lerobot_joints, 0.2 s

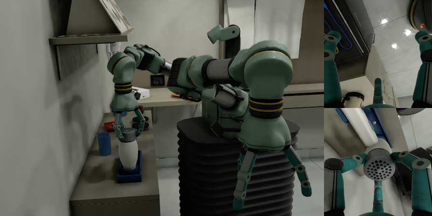R joints 119 -5 -101 71 -92 105 108, 473 104 169, 0 0 -100, -36 93 0, 50, tips 0 -31 145, 30 18 146, -29 17 146. L joints 119 20 73 83 21 123 118, 268 637 222, 0 0 -100, 0 -100 0, 142, tips 0 82 147, 71 -41 147, -71 -41 147. Torso joints 210. Base. Camera 579 1129 545, -22 -94 -27, -97 24 -4
{"right_j1.pos": 118.9, "right_j2.pos": -4.8, "right_j3.pos": -101.4, "right_j4.pos": 71.3, "right_j5.pos": -91.8, "right_j6.pos": 105.5, "right_j7.pos": 108.0, "right_grip.pos": 35, "right_thumb_x.pos": 0.0, "right_thumb_y.pos": -30.7, "right_thumb_z.pos": 145.2, "right_index_x.pos": 29.5, "right_index_y.pos": 17.6, "right_index_z.pos": 145.8, "right_middle_x.pos": -29.2, "right_middle_y.pos": 17.4, "right_middle_z.pos": 145.8, "left_j1.pos": 118.6, "left_j2.pos": 20.1, "left_j3.pos": 72.6, "left_j4.pos": 83.0, "left_j5.pos": 21.3, "left_j6.pos": 123.3, "left_j7.pos": 117.9, "left_grip.pos": 100, "left_thumb_x.pos": 0.0, "left_thumb_y.pos": 82.0, "left_thumb_z.pos": 146.6, "left_index_x.pos": 71.1, "left_index_y.pos": -41.0, "left_index_z.pos": 146.5, "left_middle_x.pos": -71.1, "left_middle_y.pos": -41.0, "left_middle_z.pos": 146.5, "t1.pos": 210.2, "forward.pos": 0.0, "left.pos": 0.0, "turn_left.pos": 0.0}

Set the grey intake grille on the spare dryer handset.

{"right_j1.pos": 118.5, "right_j2.pos": -4.7, "right_j3.pos": -101.0, "right_j4.pos": 71.8, "right_j5.pos": -92.4, "right_j6.pos": 105.6, "right_j7.pos": 143.0, "right_grip.pos": 25, "right_thumb_x.pos": 0.0, "right_thumb_y.pos": -1.9, "right_thumb_z.pos": 131.4, "right_index_x.pos": -11.1, "right_index_y.pos": -2.6, "right_index_z.pos": 120.8, "right_middle_x.pos": 9.8, "right_middle_y.pos": -4.1, "right_middle_z.pos": 121.9, "left_j1.pos": 118.6, "left_j2.pos": 20.1, "left_j3.pos": 72.6, "left_j4.pos": 82.9, "left_j5.pos": 21.3, "left_j6.pos": 123.3, "left_j7.pos": 117.9, "left_grip.pos": 100, "left_thumb_x.pos": 0.0, "left_thumb_y.pos": 82.0, "left_thumb_z.pos": 146.6, "left_index_x.pos": 71.1, "left_index_y.pos": -41.0, "left_index_z.pos": 146.5, "left_middle_x.pos": -71.1, "left_middle_y.pos": -41.0, "left_middle_z.pos": 146.5, "t1.pos": 210.1, "forward.pos": -0.1, "left.pos": 0.0, "turn_left.pos": 0.0}
